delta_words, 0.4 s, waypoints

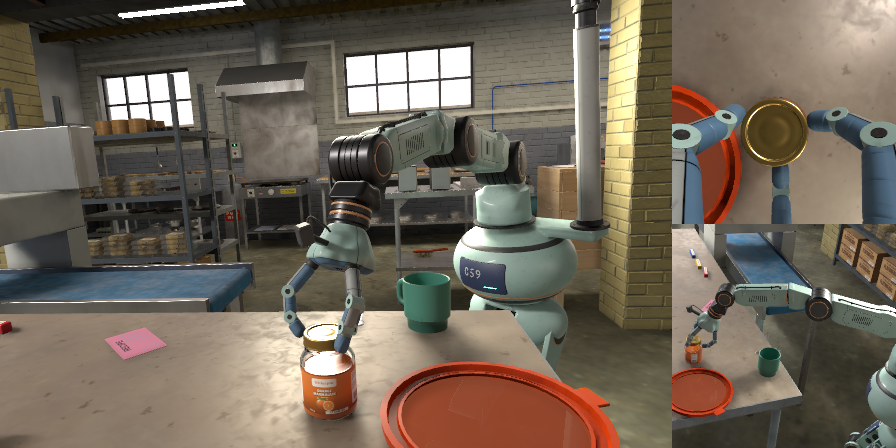R -27 238 549, -25 90 -36, -45 22 87, 64, tips 0 -49 149, 32 14 143, -33 14 143. Camera 334, -1 16 99, 100 6 0

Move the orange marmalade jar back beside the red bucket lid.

R down 1 away 1 open 1t500502499i503502502m497502502
